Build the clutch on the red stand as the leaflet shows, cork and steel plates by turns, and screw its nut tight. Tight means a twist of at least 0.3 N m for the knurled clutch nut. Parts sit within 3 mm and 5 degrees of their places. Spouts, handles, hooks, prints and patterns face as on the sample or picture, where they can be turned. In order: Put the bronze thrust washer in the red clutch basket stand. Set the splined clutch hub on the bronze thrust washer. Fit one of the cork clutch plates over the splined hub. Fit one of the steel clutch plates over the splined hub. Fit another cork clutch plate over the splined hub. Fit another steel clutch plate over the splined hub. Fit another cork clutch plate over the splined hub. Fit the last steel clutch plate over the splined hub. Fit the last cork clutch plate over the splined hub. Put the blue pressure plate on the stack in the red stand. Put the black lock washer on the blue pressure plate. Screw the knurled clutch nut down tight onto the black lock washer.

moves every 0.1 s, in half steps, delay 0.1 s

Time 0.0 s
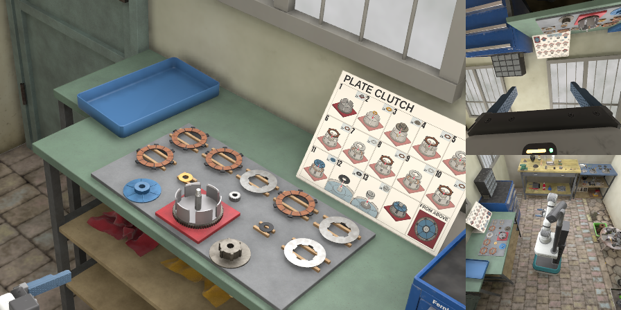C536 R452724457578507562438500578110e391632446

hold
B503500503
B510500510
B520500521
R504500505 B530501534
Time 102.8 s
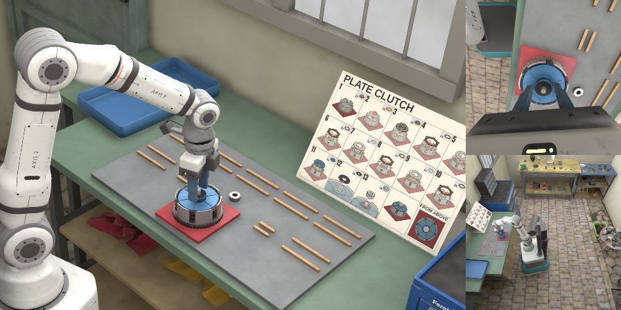C536 R491773589500600500538500593046e420669550

R543458534500480500500
R570484553500476500500
R583512561500474500500
R580538560500474500500
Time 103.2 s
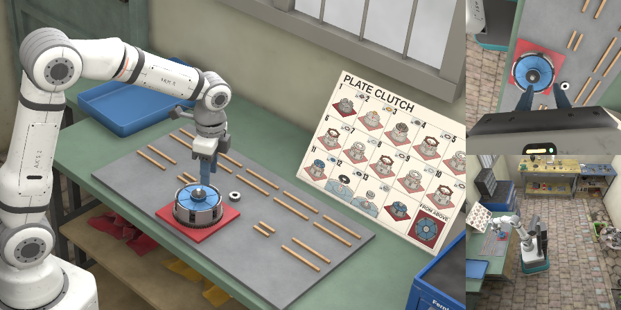C536 R501767597500600500525500597040e430672556

R565552550500476500500
R543558531502482499500
R527562519502486499500
R512552508500490497500
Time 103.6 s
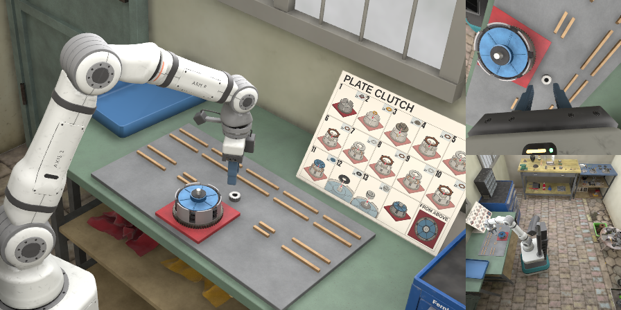C536 R512778606499600500510500600040e442678563

R503540503500492497500
R500520500
hold
R500502500
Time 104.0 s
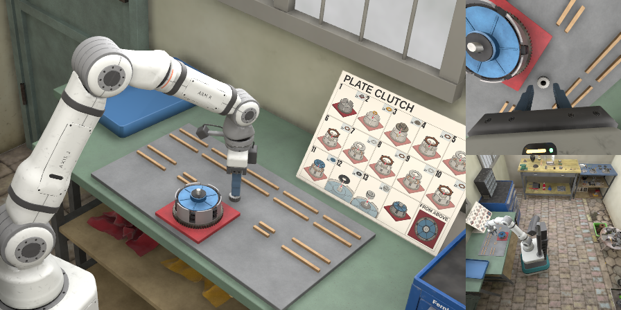C536 R513785607501600500505500600040e444680565

hold
hold
hold
R496508501500500503500
R493518501
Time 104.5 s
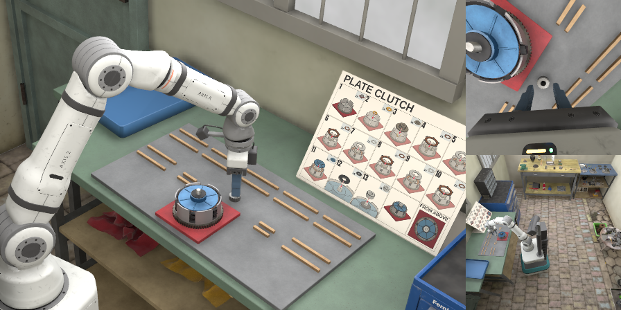C536 R513785607500600500505500600040e444680565

R494524500
R496522498
R500518500
R500516500
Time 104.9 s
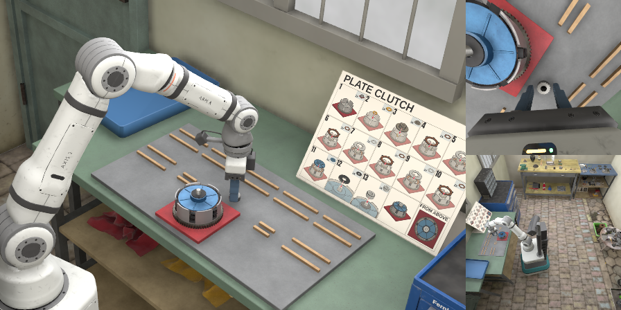C536 R512790607500600500505500600040e446681566

R500510500
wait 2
R500500500
R500500500500500500460
hold
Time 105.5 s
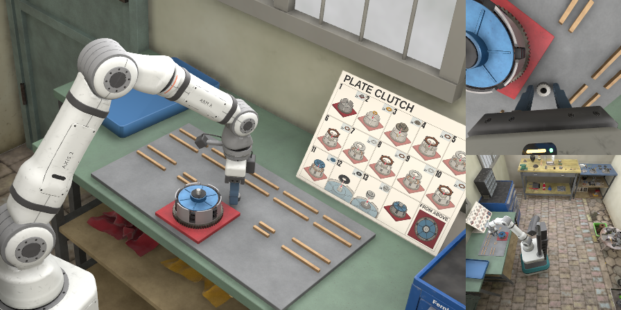C536 R512791607500600500505500600039e446681566

hold
hold
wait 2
R500498500
R500486500
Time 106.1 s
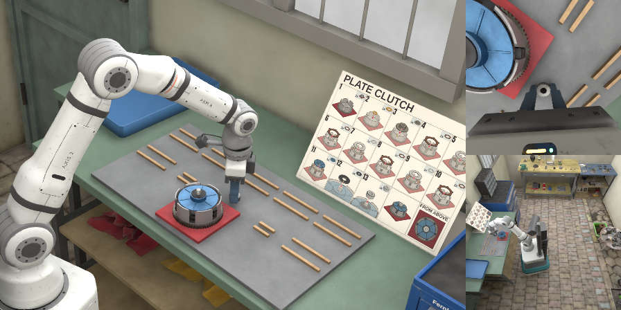C536 R512791607500600500505500600028e446681566

R500470500
R500446500500496500500
R499428498500492500500
R493414495500490500500
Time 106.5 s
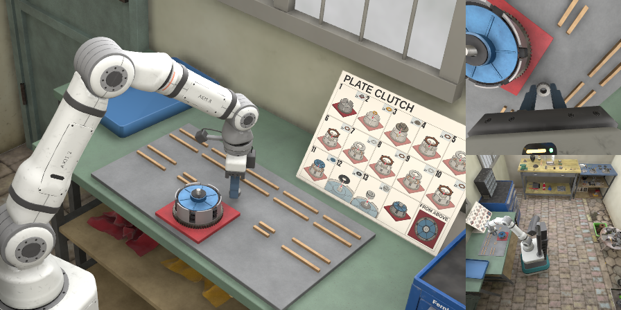C536 R512784607500600500503500600028e443679564

R485412489500488500500
R466420474500484500500
R446438457500480500500
R430462444500480500500
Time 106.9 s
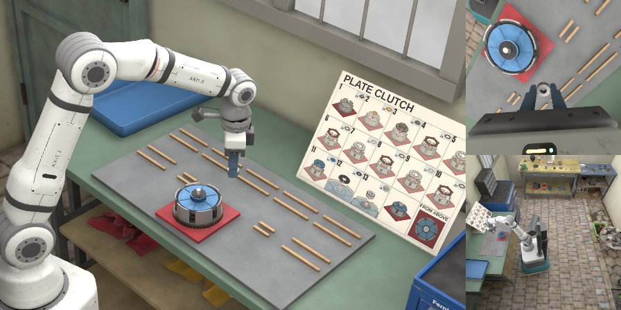C536 R508767603500600500493500600028e432673557

R426484440498482501500
R434506446498482501500
R446520457500482500500
R466528474500486500500
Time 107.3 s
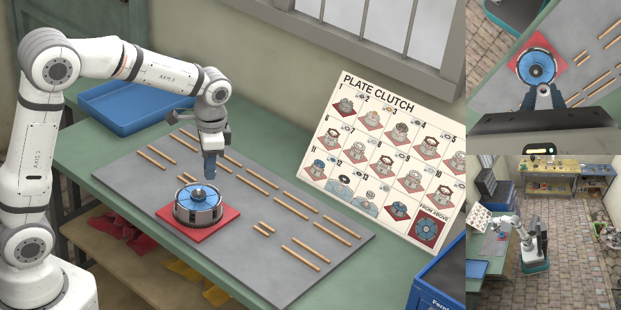C536 R494765592500600500480500598028e419668549

R484524488500492500500
R496516495498496501500
hold
hold
